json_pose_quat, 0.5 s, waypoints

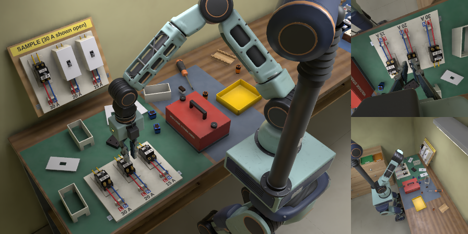R 334 375 909, 0 0 -100, 5 100 0, 15. Base. Camera -398 763 1920, 55 -44 -71, -62 -79 1
{"arm": {"position": [0.334, 0.375, 0.909], "rotation": [0.002, 0.026, 1.000, 0.002], "gripper": 0.015}, "base": [0.000, 0.000, 0.000]}

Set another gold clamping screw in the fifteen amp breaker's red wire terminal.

{"arm": {"position": [0.453, 0.353, 0.920], "rotation": [0.000, 0.233, 0.972, -0.002]}}
